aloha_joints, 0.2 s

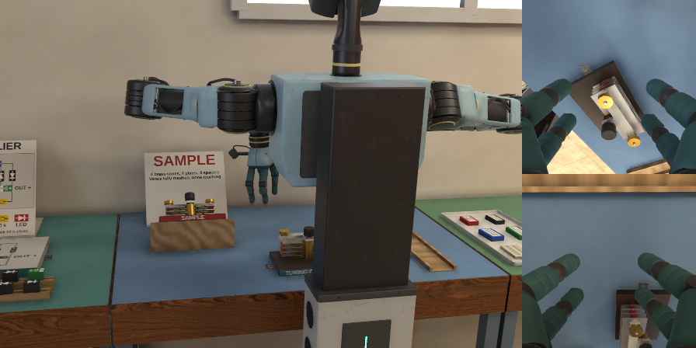R joints 61 76 -78 133 -103 78 56, 344 -240 158, 0 9 -100, -100 -1 0, 50, tips 18 -33 131, 19 33 131, -19 33 131, -19 -33 131. L joints 89 51 -101 132 -95 78 52, 326 119 188, -4 -8 -100, 87 -50 0, 65, tips 19 40 131, 19 -41 131, -19 -40 131, -19 40 131. Torso joints 758. Base. Camera -1187 435 666, 95 -19 -26, -19 -98 2
[1.562, 0.884, -1.769, 2.308, -1.661, 1.354, 0.904, 0.58, 0.019, 0.040, 0.131, 0.019, -0.041, 0.131, -0.019, -0.040, 0.131, -0.019, 0.040, 0.131, 1.061, 1.331, -1.356, 2.318, -1.806, 1.370, 0.978, 0.45, 0.018, -0.033, 0.131, 0.019, 0.033, 0.131, -0.019, 0.033, 0.131, -0.019, -0.033, 0.131, 0.758, 0.000, 0.000, 0.000]

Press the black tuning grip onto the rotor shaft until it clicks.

done
